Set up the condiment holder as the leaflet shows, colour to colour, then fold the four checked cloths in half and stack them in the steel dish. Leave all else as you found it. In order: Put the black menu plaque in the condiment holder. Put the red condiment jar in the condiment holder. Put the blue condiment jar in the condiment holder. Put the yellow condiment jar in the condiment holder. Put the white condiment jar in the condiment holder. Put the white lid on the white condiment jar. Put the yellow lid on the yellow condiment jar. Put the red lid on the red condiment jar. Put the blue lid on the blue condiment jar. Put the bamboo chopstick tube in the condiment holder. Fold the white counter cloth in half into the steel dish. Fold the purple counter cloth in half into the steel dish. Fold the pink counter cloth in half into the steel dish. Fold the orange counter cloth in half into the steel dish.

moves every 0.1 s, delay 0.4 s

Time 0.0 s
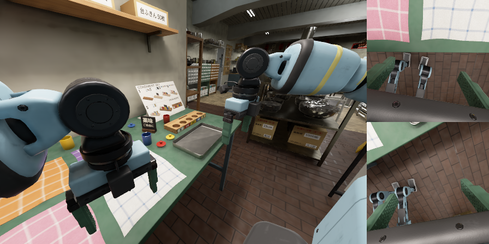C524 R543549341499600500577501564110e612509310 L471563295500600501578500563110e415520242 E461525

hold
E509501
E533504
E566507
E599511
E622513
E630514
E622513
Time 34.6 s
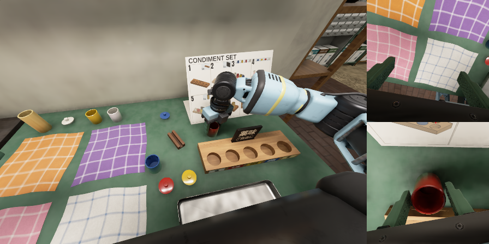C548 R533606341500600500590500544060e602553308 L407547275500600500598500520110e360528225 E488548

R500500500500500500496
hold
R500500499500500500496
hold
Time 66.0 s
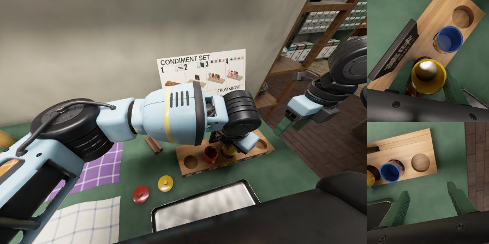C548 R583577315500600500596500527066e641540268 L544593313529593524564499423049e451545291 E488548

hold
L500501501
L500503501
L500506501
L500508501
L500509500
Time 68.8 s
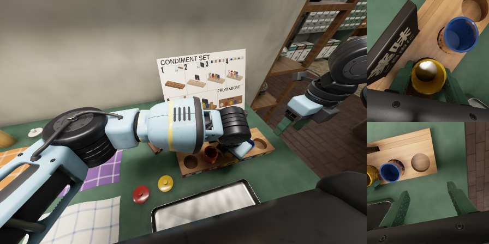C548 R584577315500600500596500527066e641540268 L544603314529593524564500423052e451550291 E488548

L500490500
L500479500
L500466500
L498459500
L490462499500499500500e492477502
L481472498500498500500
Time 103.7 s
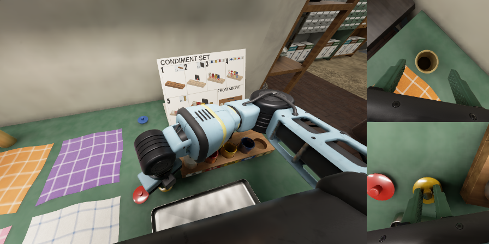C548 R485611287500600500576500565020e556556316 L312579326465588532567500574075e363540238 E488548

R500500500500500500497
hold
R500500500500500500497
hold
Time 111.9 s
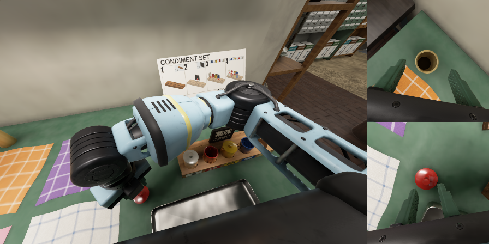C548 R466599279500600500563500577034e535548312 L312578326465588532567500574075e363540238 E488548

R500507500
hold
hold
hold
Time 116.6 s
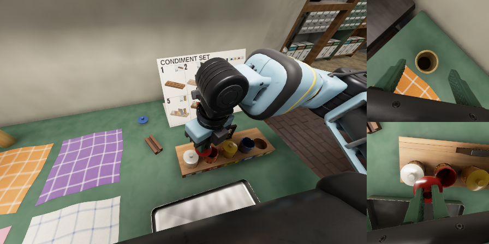C548 R518582304499600500585500553014e593541313 L312578326465588532567500574075e363540238 E488548

R500511500
R500506500
hold
hold
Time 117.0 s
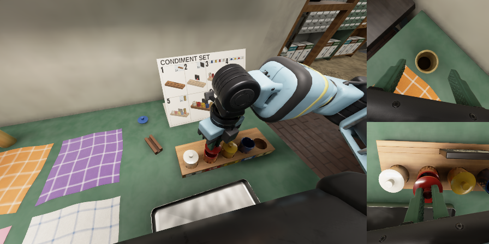C548 R525587308500600500587500550014e600544309 L312578326465588532567500574075e363540238 E488548

hold
R500501500
R500502500
R500504500
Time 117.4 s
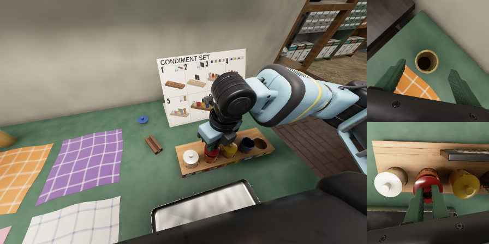C548 R525590308500600500587500550014e601546309 L312578326465588532567500574075e363540238 E488548

R500505500
R500506500
R500505500
R500504500
R500503500
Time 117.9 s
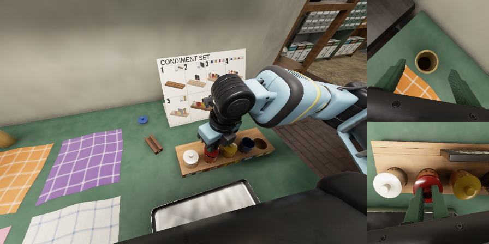C548 R525591308500600500587500550014e601547309 L312578326465588532567500574075e363540238 E488548

hold
hold
hold
R500502500
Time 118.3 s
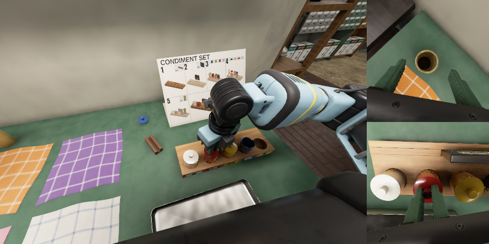C548 R525594308500600500587500550014e601548309 L312578326465588532567500574075e363540238 E488548

R500503500
hold
R500501500
hold
hold
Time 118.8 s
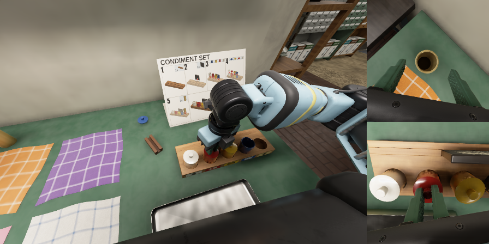C548 R525594308500600500587500550014e601548309 L312578326465588532567500574075e363540238 E488548

R500501500500500500520
hold
hold
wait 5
R500491500
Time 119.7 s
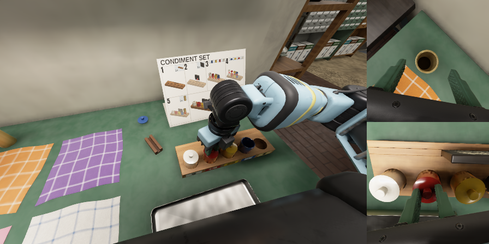C548 R525594308500600500587500550033e601549309 L312578326465588532567500574075e363540238 E488548

R499481500
R494472502
R488471505501499500500e487480507
R475479510502498501500e476485511
R463491514503496502500e466495513
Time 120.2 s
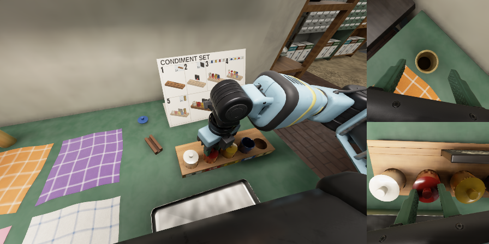C548 R525593308500600500587500550034e601548309 L312578326465588532567500574075e363540238 E488548

R457497516503495502500e462499512
R455499517504496503500e461498510
R454501516504496503500e461499508
R455501516504495503500e461499506
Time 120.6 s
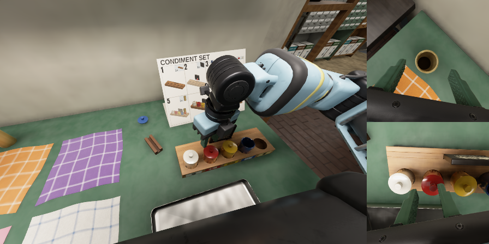C548 R519582310499600502586500551034e595541312 L312578326465588532567500574075e363540238 E488548

R455500517504495503500
R455501517504496503500
R456501518504496503500
R458503521504496503500
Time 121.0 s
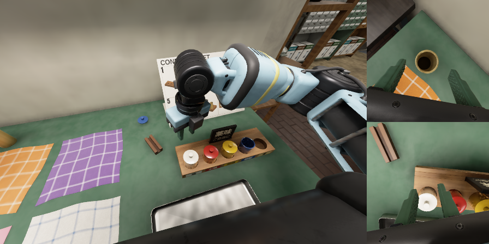C548 R500582317496600506582500557034e578541317 L312579326465588532567500574075e363540238 E488548

R462506526504497503500
R466509531504498504500
R470512535504498504500
R473514538505498504500e477504496
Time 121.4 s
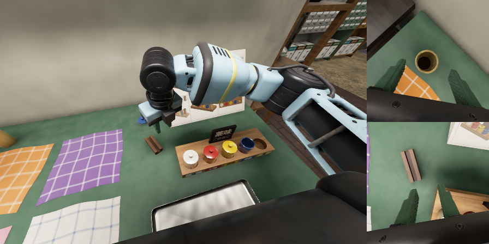C548 R481582325491599511578500562034e561541318 L312579326465588532567500574075e363540238 E488548

R473514539505499504500e476503494
R473514538504499504500
R474515536504499504500
R477519533504499504500
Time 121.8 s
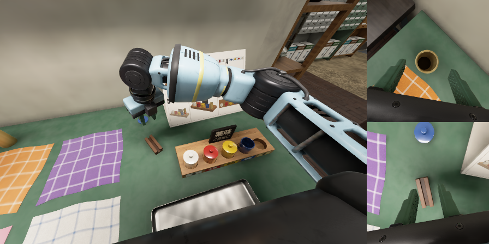C548 R466585338486598516576500565034e548543316 L312579326465588532567500574075e363540238 E488548

R484521524
R491523514502500501500
R495520507
R497515504
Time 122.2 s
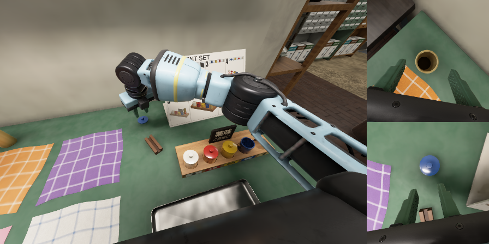C548 R454591354481596521575500566034e536544313 L312579326465588532567500574075e363540238 E488548

R499508502
hold
hold
hold
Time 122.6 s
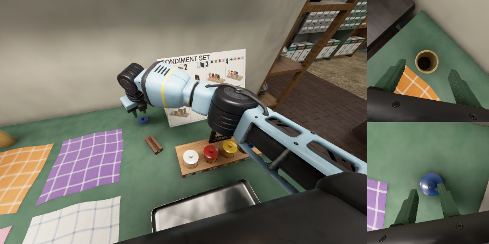C548 R450599361478595524574500567034e527549309 L312579326465588532567500574075e363540238 E488548

R500503502
R499505503
R499508503
R500510504
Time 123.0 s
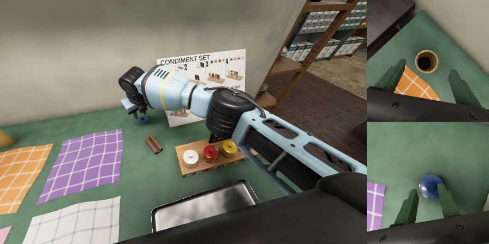C548 R449602361478595524575500567034e527550308 L312579326465588532567500574075e363540238 E488548

R500512503
R500512501500500500497
R500510501
R500507501
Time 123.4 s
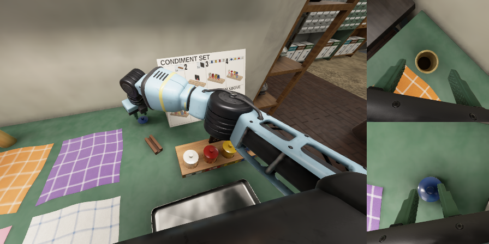C548 R449604363478595524575500567034e526551308 L312579326465588532567500574075e363540238 E488548

hold
hold
R500501500
hold
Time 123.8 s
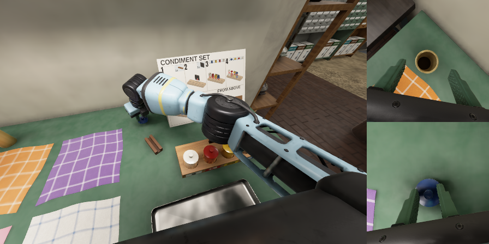C548 R449609363478595524575500567031e524553307 L312579326465588532567500574075e363540238 E488548

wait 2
R500501500500500500497
hold
R500501500500500500497
R500501500500500500497
hold
R500501500500500500497
hold
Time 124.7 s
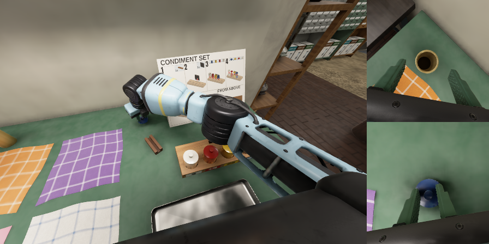C548 R449609363478594525575500567028e524554306 L312579326465588532567500574075e363540238 E488548

R500501500500500500497
hold
R500501500500500500497
hold
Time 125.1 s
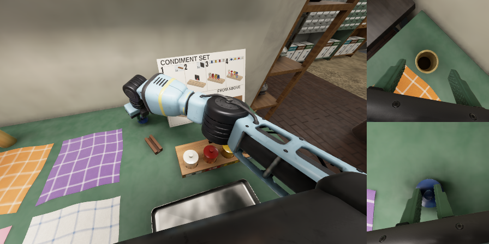C548 R449609363478594525575500567023e524554306 L312579326465588532567500574075e363540238 E488548

R500501500499500500497
hold
R500501500500500500497
hold
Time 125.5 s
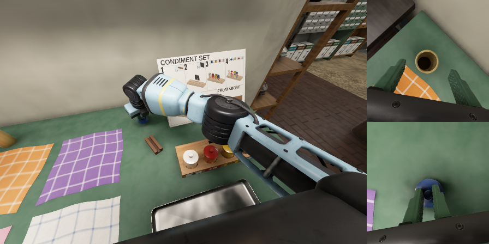C548 R449609363478594525575500567017e524554307 L312579326465588532567500574075e363540238 E488548

hold
R500501500500500499497
hold
R500501500500500500500
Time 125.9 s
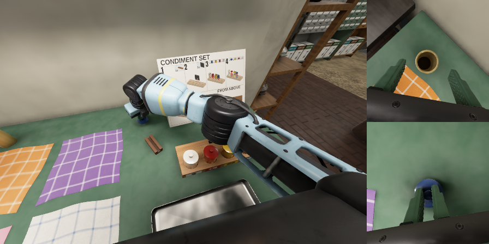C548 R449609363478595524575500567015e524554306 L312579326465588532567500574075e363540238 E488548

hold
hold
R501491498
R502480496
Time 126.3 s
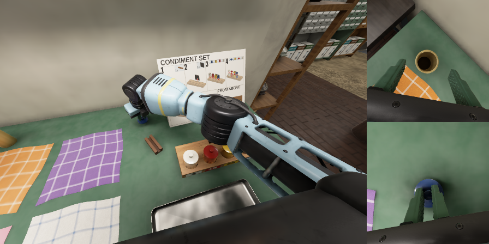C548 R449609363479595524575500567015e524553306 L312579326465588532567500574075e363540238 E488548

R503467493e513481510
R504461489
R509462485
R514469480
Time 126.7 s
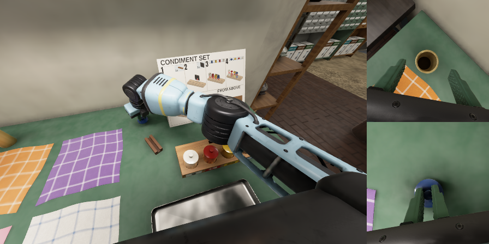C548 R449609363478595524575500567015e525553307 L312579326465588532567500574075e363540238 E488548

R522479474500499500500
R527487469
R530491467500498500500e540496510
R530491466e539496507
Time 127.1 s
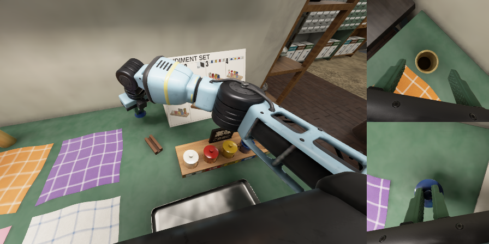C548 R451593358478595524575500567015e532545311 L312578326465588532567500574075e363540238 E488548

R531491465499499500500e536497505
R530492465499499500500e533498503
R530492466499498500500e531497502
R530492466e529497501
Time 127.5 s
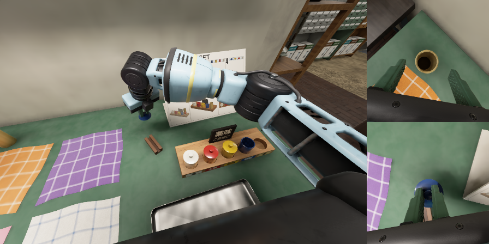C548 R462586345478594525573500568015e548543316 L312578326465588532567500574075e363540238 E488548

R531492466500499500500e528497500
R530491466500498500500e525495498
R531492467
R532493471499499500500
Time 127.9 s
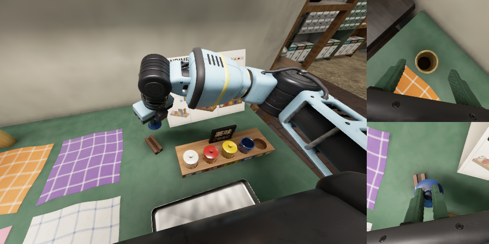C548 R475583330477594524572500570015e563542318 L312579326465588532567500574075e363540238 E488548

R536496479499499499500
R539497489
R543499499499499500500
R545500504
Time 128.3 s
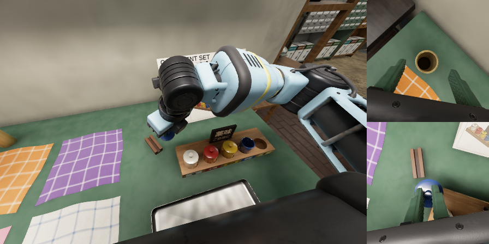C548 R486579317477594524570500571015e575540317 L312578326465588532567500574075e363539238 E488548

R546500507500499500500e551500478
R546500507
R546500508500499499500
R546501507
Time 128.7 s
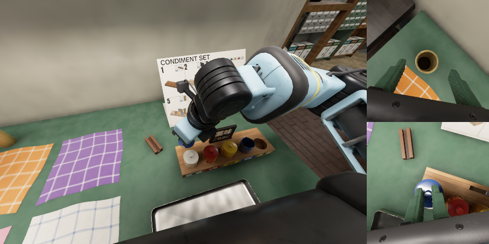C548 R505578310477595523569500572015e591540313 L312579326465588532567500574075e363540238 E488548

R546501507
R546501507
R546500507500499499500
R546501507
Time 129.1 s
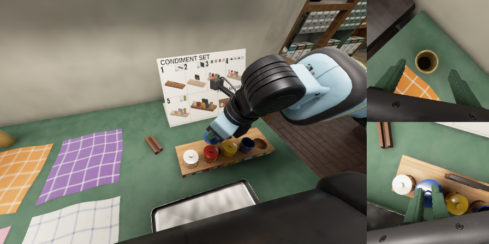C548 R524577313476594522568500573015e613541302 L312578326465588532567500574075e363540238 E488548

R542503507
R536507506500499500500
R523510504
R511513502
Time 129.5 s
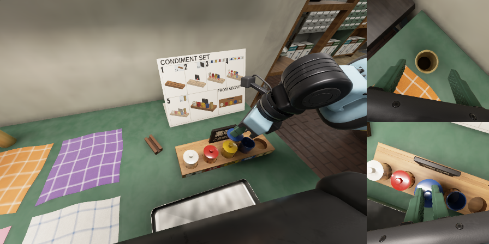C548 R544578315476595522568500573015e630542285 L312578326465588532567500574075e363540238 E488548

R503517500
R500519499
R500515500
R500510500
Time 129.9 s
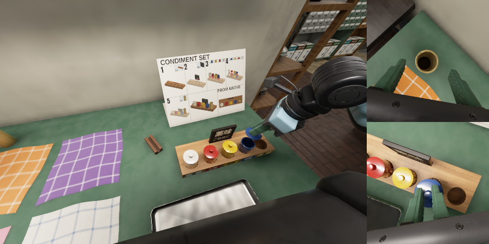C548 R559580318475594522567500574015e639541270 L312578326465588532567500574075e363540238 E488548

R500506500
hold
hold
hold
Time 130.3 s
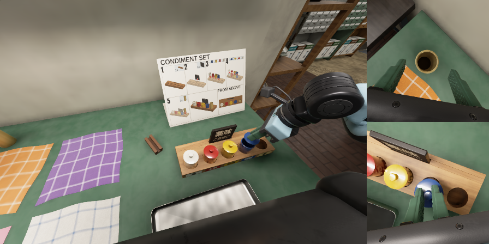C548 R560587318476594522567500574015e640542269 L312578326465588532567500574075e363540238 E488548

R499501500
R499502500
R499504500
R499505499
R500505499
